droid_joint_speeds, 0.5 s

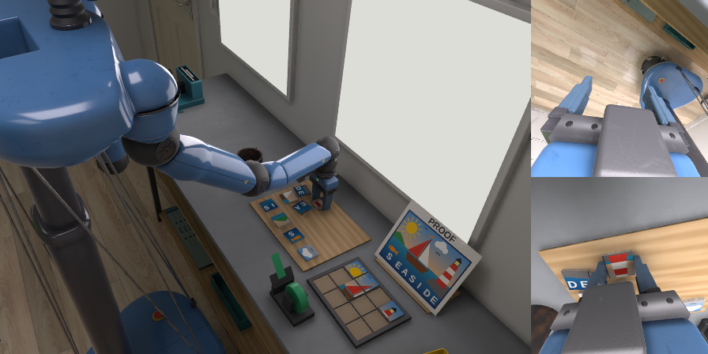R joints -9 40 46 0 -86 13, 648 -128 24, 0 0 -100, -7 -100 0, 49. L joints 75 0 100 0 -100 -60, 172 561 -4, 0 1 -100, 26 -97 -1, 94. Torso joints 697. Base. Camera -151 -965 1092, 43 63 -64, 83 -56 1

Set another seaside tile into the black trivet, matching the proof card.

[0.04, -0.08, 0.31, 0.00, -0.22, 0.16, 0.50, 0.00, 0.00, 0.00, 0.00, 0.00, 0.00, 0.00, 0.000, 0.000, 0.000, 0.000]
